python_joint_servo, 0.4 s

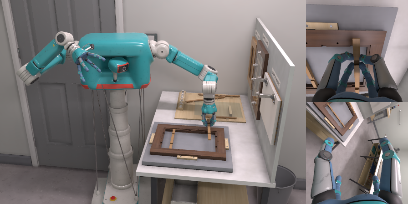R joints 66 42 -24 123 76 -84 87, 431 -62 1246, 41 67 -62, 91 -23 34, 126, tips 0 -73 123, 72 0 123, 0 72 123, -72 0 123. L joints 3 62 0 103 60 -100 -41, 348 531 902, -1 5 -100, -60 80 5, 16, tips 0 14 123, 16 0 122, 0 -16 123, -14 0 122. Torso joints 512. Base. Camera 1961 221 1769, -91 0 -41, 1 100 -1
right.servo_j([1.156, 0.736, -0.415, 2.140, 1.335, -1.459, 1.523])
right.gripper.move(0.126)
right.move_thumb(0.000, -0.073, 0.123)
right.move_index(0.072, 0.000, 0.123)
right.move_middle(0.000, 0.072, 0.123)
right.move_ring(-0.072, 0.000, 0.123)
left.servo_j([0.059, 1.086, -0.005, 1.801, 1.055, -1.741, -0.711])
left.gripper.move(0.016)
left.move_thumb(0.000, 0.014, 0.123)
left.move_index(0.016, 0.000, 0.122)
left.move_middle(0.000, -0.016, 0.123)
left.move_ring(-0.014, 0.000, 0.122)
torso.move(0.512)
base.move(0.000, 0.000, 0.000)

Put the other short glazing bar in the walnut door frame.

right.servo_j([1.157, 0.736, -0.414, 2.138, 1.336, -1.459, 1.523])
left.servo_j([0.180, 1.004, -0.123, 1.659, 1.010, -1.700, -0.755])
left.gripper.move(0.001)
left.move_thumb(0.000, -0.003, 0.113)
left.move_index(-0.005, 0.000, 0.109)
left.move_middle(0.002, 0.008, 0.109)
left.move_ring(0.008, 0.000, 0.108)
